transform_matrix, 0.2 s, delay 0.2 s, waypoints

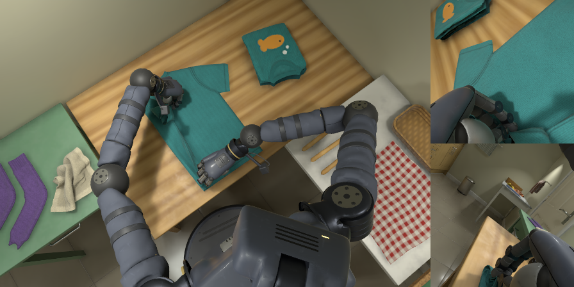R 321 2 828, -7 40 -91, -17 90 41, 0, tips 12 50 120, 22 53 125, 5 58 126, -12 50 122, -27 52 109. L 620 7 838, -5 24 -97, -11 96 25, 0, tips 17 -56 118, 29 -53 125, 4 -54 125, -12 -49 122, -27 -51 110. Base. Camera 145 68 1990, 23 -12 -96, -43 -90 0
right matrix: -0.984 -0.166 -0.069 0.321 -0.179 0.898 0.401 0.002 -0.005 0.407 -0.913 0.828; gripper: 0.000; thumb: 0.012 0.050 0.120; index: 0.022 0.053 0.125; middle: 0.005 0.058 0.126; ring: -0.012 0.050 0.122; little: -0.027 0.052 0.109
left matrix: -0.993 -0.113 -0.047 0.620 -0.121 0.962 0.244 0.007 0.018 0.248 -0.969 0.838; gripper: 0.000; thumb: 0.017 -0.056 0.118; index: 0.029 -0.053 0.125; middle: 0.004 -0.054 0.125; ring: -0.012 -0.049 0.122; little: -0.027 -0.051 0.110
base: 0.000 0.000 0.000

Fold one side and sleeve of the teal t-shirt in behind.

right matrix: -0.984 -0.164 -0.070 0.321 -0.178 0.897 0.405 0.002 -0.004 0.411 -0.912 0.824; thumb: 0.019 0.074 0.106; index: 0.020 0.037 0.117; middle: 0.005 0.045 0.120
left matrix: -0.994 -0.102 -0.043 0.620 -0.109 0.961 0.255 0.005 0.015 0.258 -0.966 0.829; thumb: 0.019 -0.074 0.106; index: 0.020 -0.037 0.117; middle: 0.005 -0.044 0.120
